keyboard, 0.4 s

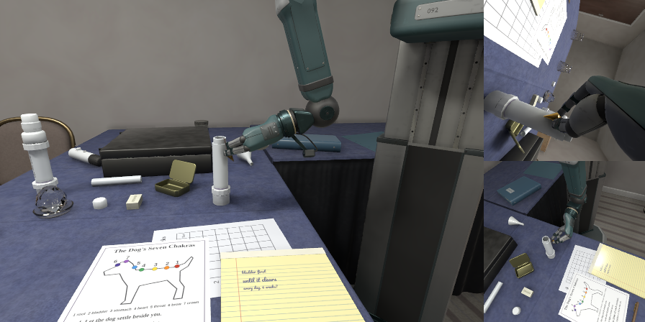R -27 184 647, -70 46 54, -63 -5 -78, 1, tips 15 35 124, 16 58 126, 6 44 68. Camera 335, 0 31 95, 100 0 0

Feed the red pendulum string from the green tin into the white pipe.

> f7 thumb -1 -9 2 index -2 9 2 middle 0 0 2
